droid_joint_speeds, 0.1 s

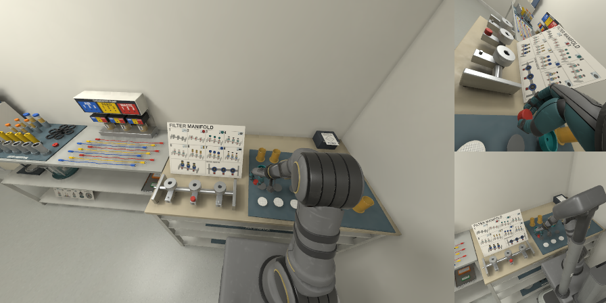R joints -17 20 -21 127 78 37 -119, 435 73 908, 0 0 -100, 63 78 0, 18, tips 13 24 104, 18 54 105, 3 56 105. Torso joints 576. Base. Camera 19 168 1549, 68 8 -73, 11 -99 0

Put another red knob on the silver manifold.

[-0.28, -0.17, 0.23, 0.04, -0.31, 0.06, 0.11, 0.95, 0.000, 0.000, 0.000, 0.000, 0.000, 0.000, 0.000, 0.000, 0.000, 0.000, 0.000, 0.000, 0.00]
